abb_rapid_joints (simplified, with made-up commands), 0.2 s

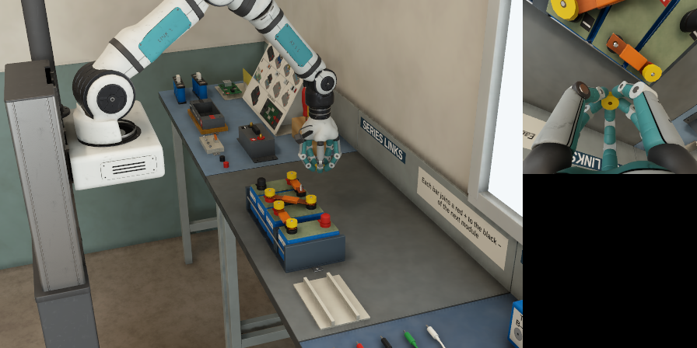R joints -11 48 93 0 39 -60, 627 110 997, 0 0 -100, 33 94 1, 21, tips 0 -17 146, 18 -5 146, 11 15 146, -11 16 146, -18 -5 146. Torso joints 862. Base. Camera -42 -1555 1858, 26 86 -44, 95 -30 -3
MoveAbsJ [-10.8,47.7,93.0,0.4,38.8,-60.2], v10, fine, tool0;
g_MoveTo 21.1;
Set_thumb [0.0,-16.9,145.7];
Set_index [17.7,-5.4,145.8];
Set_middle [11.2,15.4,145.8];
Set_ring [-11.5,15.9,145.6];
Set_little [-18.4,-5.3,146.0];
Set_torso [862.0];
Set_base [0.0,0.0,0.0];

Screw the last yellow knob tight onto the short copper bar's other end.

MoveAbsJ [-9.7,43.4,99.5,0.6,36.8,-86.9], v200, fine, tool0;
g_MoveTo 6.6;
Set_thumb [0.0,-5.4,139.0];
Set_index [0.8,-0.3,135.9];
Set_middle [0.6,1.2,135.7];
Set_ring [-1.5,2.9,136.7];
Set_little [-1.3,0.0,135.9];
